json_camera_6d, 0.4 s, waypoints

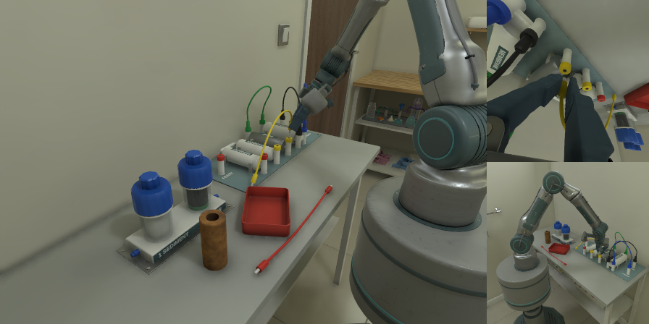R 181 -128 1084, -48 79 39, -6 41 -91, 12. Base. Camera 508, 0 -89 -46
{"arm": {"position": [0.181, -0.128, 1.084], "rotation": [0.874, 0.462, 0.153, -0.059, 0.412, -0.909], "gripper": 0.012}, "base": [0.000, 0.000, 0.000]}

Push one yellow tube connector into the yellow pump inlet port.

{"arm": {"position": [0.181, -0.119, 1.089], "rotation": [0.872, 0.465, 0.154, -0.059, 0.412, -0.909], "gripper": 0.000}, "base": [0.000, 0.000, 0.000]}
